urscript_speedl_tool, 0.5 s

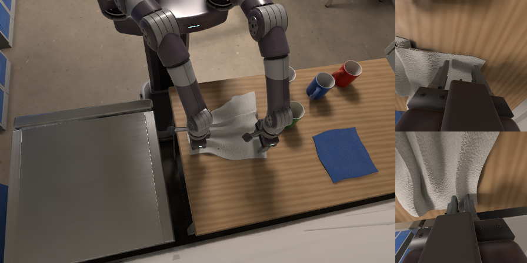R 58 943 346, 0 100 0, 21 0 -98, 19. L 304 926 352, 1 100 0, 20 -1 -98, 56. Camera 987, 7 92 39, 100 -7 0

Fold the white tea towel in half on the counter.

speedl(in_tool([0.000, 0.000, 0.000, 0.00, 0.00, 0.00]), a=5) # right
rq_move(205) # right
speedl(in_tool([-0.045, -0.030, 0.010, 0.01, -0.01, 0.00]), a=5) # left
rq_move(58) # left
